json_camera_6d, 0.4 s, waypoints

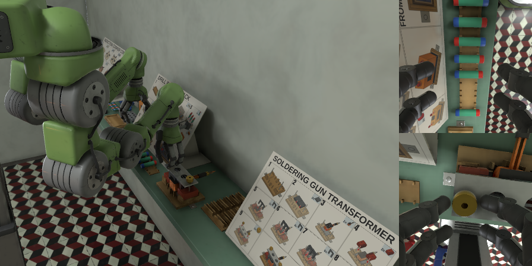R -110 101 1252, -6 88 47, 65 39 -65, 30, tips 18 -23 146, 18 23 146, -18 23 147, -18 -23 146. L -261 -58 1433, -6 88 47, -86 20 -48, 66, tips 18 41 146, 18 -41 146, -18 -41 146, -18 41 147. Base. Camera 787, 6 -88 -47
{"right": {"position": [-0.110, 0.101, 1.252], "rotation": [0.757, -0.266, 0.596, 0.650, 0.391, -0.652], "gripper": 0.030, "thumb": [0.018, -0.023, 0.146], "index": [0.018, 0.023, 0.146], "middle": [-0.018, 0.023, 0.147], "ring": [-0.018, -0.023, 0.146]}, "left": {"position": [-0.261, -0.058, 1.433], "rotation": [0.515, 0.429, -0.742, -0.855, 0.199, -0.479], "gripper": 0.066, "thumb": [0.018, 0.041, 0.146], "index": [0.018, -0.041, 0.146], "middle": [-0.018, -0.041, 0.146], "ring": [-0.018, 0.041, 0.147]}, "base": [0.000, 0.000, 0.000]}

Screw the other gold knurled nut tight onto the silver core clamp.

{"right": {"position": [-0.097, 0.104, 1.247], "rotation": [0.020, -0.464, 0.886, 0.998, 0.064, 0.011], "gripper": 0.009, "thumb": [0.018, -0.017, 0.147], "index": [0.018, 0.019, 0.146], "middle": [-0.018, 0.017, 0.147], "ring": [-0.018, -0.018, 0.146]}, "left": {"position": [-0.261, -0.058, 1.433], "rotation": [0.515, 0.430, -0.741, -0.855, 0.199, -0.479], "gripper": 0.066, "thumb": [0.018, 0.041, 0.146], "index": [0.018, -0.041, 0.146], "middle": [-0.018, -0.041, 0.146], "ring": [-0.018, 0.041, 0.147]}, "base": [0.000, 0.000, 0.000]}
